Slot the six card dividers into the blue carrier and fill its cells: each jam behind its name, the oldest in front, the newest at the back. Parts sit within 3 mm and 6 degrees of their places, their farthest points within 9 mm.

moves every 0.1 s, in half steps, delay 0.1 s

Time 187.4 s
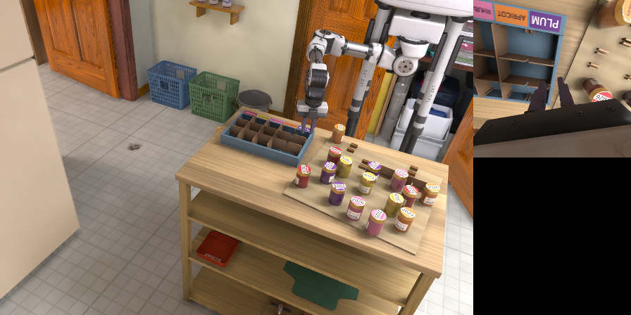C536 R587709574499600500600501503023e601649663

R606490449499460497500e495494455
R605494448499458497500
R605496448500458500500
R606498449500460500500e497498437
R606498449500460500500e500494431
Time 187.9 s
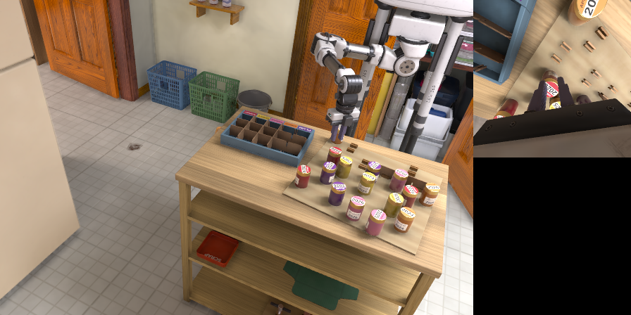C536 R614708561499600500593501538023e600649650

R606498449501460498500e502496426
R605498448501458498500e505500420
R606498449500458500500e510500414
R605498448498460499500e514500414
R605500448498460499500e521500410
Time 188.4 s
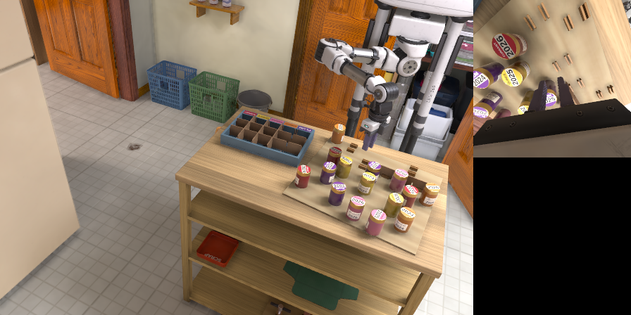C536 R641707548499600500574500568023e602648629

R596502452500464500500
R581508459500468500500
R558516470501478498500
R535520483499486497500
R514518493
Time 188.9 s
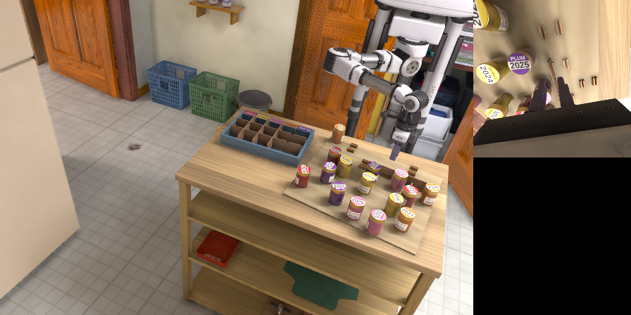C536 R659710539500600500555500583023e607650612

hold
R500502500500500500500
hold
hold
R500524500
R500546500e498516499
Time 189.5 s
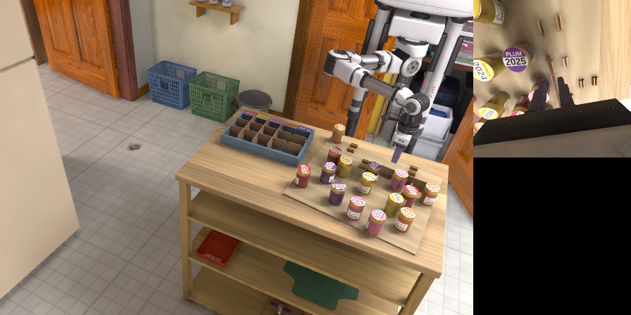C536 R659712539500600500555500584023e607652612

R502562501
R500558500
R500548500
R500532500
R500516500
